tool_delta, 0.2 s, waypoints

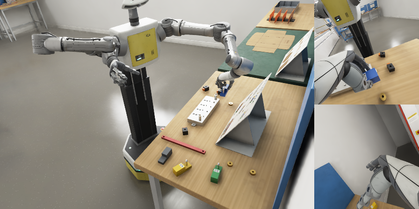R -180 502 972, 84 31 -45, -41 -17 -89, 104, tips 9 -10 133, 25 112 135, 7 113 135, -11 113 131. L 346 794 1255, 12 97 23, 88 0 -47, 27, tips 15 -29 134, 26 -72 135, 7 -72 135, -11 -46 60. Base. Camera 935, -6 57 82, 99 11 0

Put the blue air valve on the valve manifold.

R500500500500500500500 L489489496496500519485t501479494i498510497m499510496r500501500
